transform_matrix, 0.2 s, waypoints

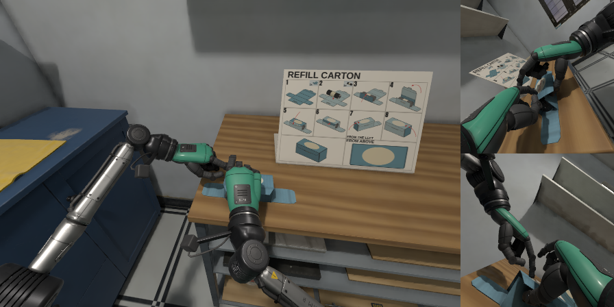R 540 44 76, 84 10 -53, 52 6 85, 51, tips 15 1 125, 15 92 125, 6 44 75, -10 40 66, -21 39 60. L 556 104 41, 9 -34 -94, -22 91 -35, 0, tips 33 -78 95, 28 -111 121, 6 -41 64, -10 -38 59, -22 -37 55. Base. Camera 177 10 427, 79 9 -61, 10 -99 -2
right matrix: -0.121 0.524 0.843 0.540 0.993 0.064 0.102 0.044 0.000 0.850 -0.527 0.076; gripper: 0.051; thumb: 0.015 0.001 0.125; index: 0.015 0.092 0.125; middle: 0.006 0.044 0.075; ring: -0.010 0.040 0.066; little: -0.021 0.039 0.060
left matrix: -0.972 -0.219 0.085 0.556 -0.235 0.910 -0.342 0.104 -0.002 -0.353 -0.936 0.041; gripper: 0.000; thumb: 0.033 -0.078 0.095; index: 0.028 -0.111 0.121; middle: 0.006 -0.041 0.064; ring: -0.010 -0.038 0.059; little: -0.022 -0.037 0.055
base: 0.000 0.000 0.000

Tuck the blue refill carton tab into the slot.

right matrix: -0.120 0.522 0.844 0.541 0.993 0.063 0.102 0.044 0.000 0.850 -0.526 0.076; gripper: 0.050; thumb: 0.015 0.003 0.125; index: 0.015 0.092 0.126; ring: -0.010 0.041 0.066
left matrix: -0.972 -0.217 0.084 0.554 -0.233 0.912 -0.338 0.104 -0.003 -0.348 -0.937 0.039; thumb: 0.033 -0.079 0.094; index: 0.030 -0.108 0.122; middle: 0.006 -0.040 0.064
